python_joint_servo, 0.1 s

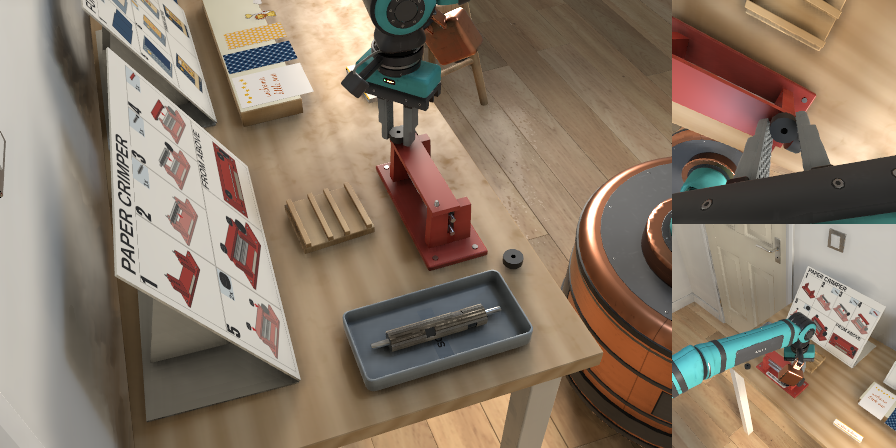R joints 14 5 100 0 74 133, 685 -152 100, 0 0 -100, 55 -83 0, 25. Camera 1067 576 765, -24 -65 -72, -91 42 -7
arm.servo_j([0.238, 0.090, 1.749, -0.001, 1.298, 2.320])
arm.gripper.move(0.025)

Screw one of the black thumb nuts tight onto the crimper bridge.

arm.servo_j([0.240, 0.090, 1.750, 0.000, 1.300, 2.664])
arm.gripper.move(0.016)
